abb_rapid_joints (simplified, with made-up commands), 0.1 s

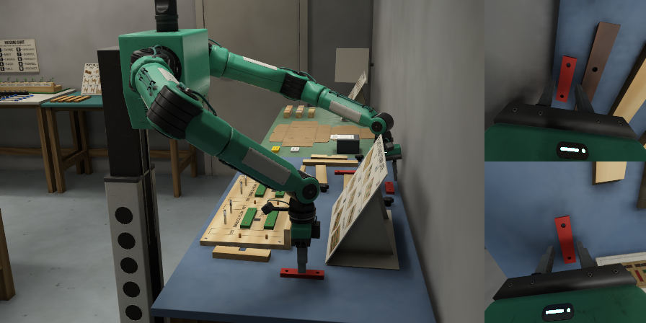R joints 80 64 -117 94 -99 54 34, 525 -456 38, 1 0 -100, 0 100 0, 45. L joints 69 21 -89 44 77 -63 -65, 792 239 44, 16 -1 -99, -99 2 -16, 40. Torso joints 796. Base. Camera 617 -1685 681, -18 94 -29, 98 18 -3
T_ROB_R: MoveAbsJ [80.0,64.3,-116.7,94.0,-98.9,54.4,33.8], v10, fine, tool0;
T_ROB_R: g_MoveTo 44.7;
T_ROB_L: MoveAbsJ [69.4,20.7,-89.3,44.3,77.1,-62.9,-64.5], v10, fine, tool0;
T_ROB_L: g_MoveTo 39.7;
Set_torso [796.4];
Set_base [0.0,0.0,0.0];

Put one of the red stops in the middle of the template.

T_ROB_R: MoveAbsJ [80.0,64.3,-116.7,94.0,-99.0,54.3,33.8], v20, fine, tool0;
T_ROB_L: MoveAbsJ [69.3,20.4,-89.3,43.9,76.8,-62.6,-64.5], v20, fine, tool0;
Set_base [0.0,0.1,0.0];
